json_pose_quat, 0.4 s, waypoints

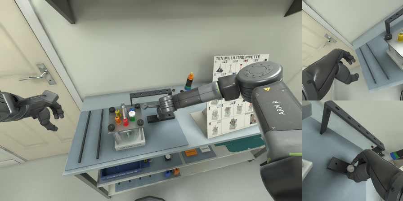R 534 -174 845, 0 0 -100, 98 -18 0, 15, tips 15 26 125, 15 68 126, 7 44 74, -10 40 66, -21 39 60. L 416 253 1056, 0 0 -100, -100 -8 0, 40, tips 15 -19 124, 24 -74 126, 6 -74 125, -10 -40 66, -21 -39 59. Base. Head -13 41. Camera 89 -17 1404, 71 -16 -68, -22 -98 1
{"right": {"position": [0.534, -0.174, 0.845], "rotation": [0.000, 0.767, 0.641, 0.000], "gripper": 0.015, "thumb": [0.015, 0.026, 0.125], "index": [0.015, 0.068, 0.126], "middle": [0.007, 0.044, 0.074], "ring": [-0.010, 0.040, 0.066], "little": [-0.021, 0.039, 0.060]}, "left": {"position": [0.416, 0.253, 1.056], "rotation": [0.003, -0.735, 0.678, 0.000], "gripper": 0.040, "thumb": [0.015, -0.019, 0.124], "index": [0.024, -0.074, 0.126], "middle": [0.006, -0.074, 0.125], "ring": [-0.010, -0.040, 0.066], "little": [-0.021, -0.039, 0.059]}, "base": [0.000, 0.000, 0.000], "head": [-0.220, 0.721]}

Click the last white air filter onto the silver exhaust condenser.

{"right": {"position": [0.535, -0.174, 0.845], "rotation": [0.003, 0.767, 0.641, -0.002], "gripper": 0.000, "thumb": [0.016, 0.045, 0.120], "index": [0.018, 0.051, 0.121], "middle": [0.007, 0.044, 0.071], "ring": [-0.010, 0.040, 0.063], "little": [-0.020, 0.039, 0.056]}, "left": {"position": [0.415, 0.254, 1.056], "ring": [-0.010, -0.041, 0.065], "little": [-0.022, -0.039, 0.058]}, "head": [-0.217, 0.721]}
